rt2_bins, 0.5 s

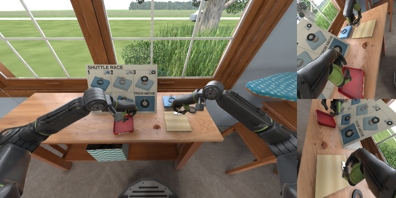R 473 -173 64, -1 0 -100, 58 82 0, 0, tips 18 37 106, 19 53 108, 7 44 67, -10 41 60, -21 40 54. L 421 95 81, 1 0 -100, -72 70 -1, 7, tips 17 -31 107, 18 -63 108, 6 -44 74, -10 -40 66, -21 -39 60. Base. Camera 104 -1 507, 74 0 -68, -1 -100 0

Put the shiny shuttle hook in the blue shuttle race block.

0 208 131 132 128 147 129 255 128 128 128 128 127 128 128 128 129 128 128 128 128 128 128 128 128 128 128 128 128 236 128 128 128 128 128 128 128 128 128 128 128 128 128 128 128 128 128 128
